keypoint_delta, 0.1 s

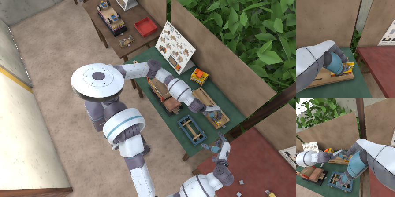R 301 1243 258, -41 65 64, 84 0 54, 79, tips 21 -10 153, 22 125 154, 8 54 93. L 420 1470 466, 37 78 -51, -82 1 -57, 0, tips 22 -48 153, 29 -67 155, 6 -67 154. Base. Camera 1574, -8 91 41, 100 9 0

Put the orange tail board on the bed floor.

R500500500496500498504500502i500500500m500500500 L499496500t502485495i500511496m500505498 B500500500
